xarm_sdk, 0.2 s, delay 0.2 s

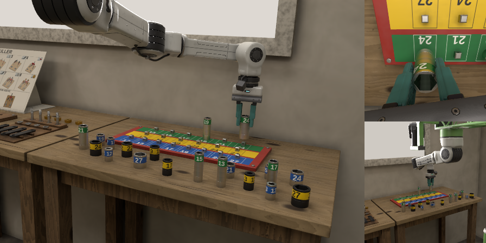R 891 -234 81, -1 0 -100, -18 98 0, 32. Base. Camera -248 -522 356, 88 40 -24, 42 -91 4
arm.set_servo_cartesian([891.4, -233.8, 81.5, 179.9, -0.4, -169.7])
arm.set_gripper_position(292)
base.move(0.0, 0.0, 0.0)

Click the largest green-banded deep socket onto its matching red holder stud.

arm.set_servo_cartesian([895.4, -234.4, 79.8, 179.9, 0.0, -169.7])
arm.set_gripper_position(0)
